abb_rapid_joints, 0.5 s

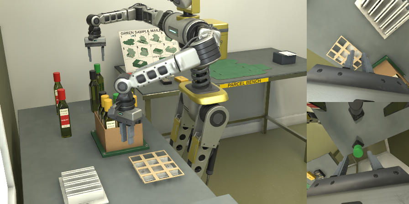R joints 120 81 -122 101 94 -87 -62, 389 -444 1017, 0 0 -100, 99 -17 0, 56. L joints 103 66 -123 93 -86 68 57, 437 391 922, 0 0 -100, 52 -85 0, 22. Torso joints 464. Base. Camera 714 1587 1522, -28 -89 -35, -95 31 -3
T_ROB_R: MoveAbsJ [119.8,81.4,-121.7,100.6,93.9,-86.9,-62.3], vmax, fine, tool0;
T_ROB_R: g_MoveTo 56.3;
T_ROB_L: MoveAbsJ [102.7,65.8,-123.5,93.4,-85.9,68.0,56.8], vmax, fine, tool0;
T_ROB_L: g_MoveTo 22.2;
Set_torso [463.9];
Set_base [0.0,0.0,0.0];

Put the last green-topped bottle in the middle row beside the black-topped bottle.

T_ROB_R: MoveAbsJ [114.3,80.9,-123.4,100.3,92.1,-79.9,-62.0], vmax, fine, tool0;
